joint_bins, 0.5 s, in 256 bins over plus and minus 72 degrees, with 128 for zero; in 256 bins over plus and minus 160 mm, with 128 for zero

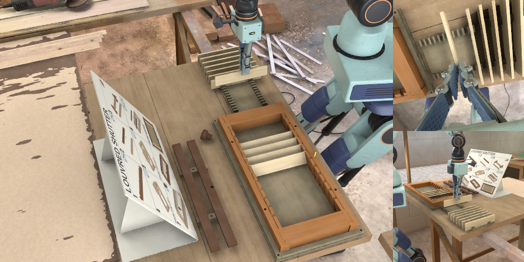R joints -6 17 -14 134 14 32 -34, 361 -26 100, -2 6 -100, 24 -97 -6, 4. Torso joints 338. Camera 548 1135 1056, -2 -69 -73, -100 5 -2

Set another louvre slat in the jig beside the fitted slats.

145 136 146 127 167 144 95 0 129
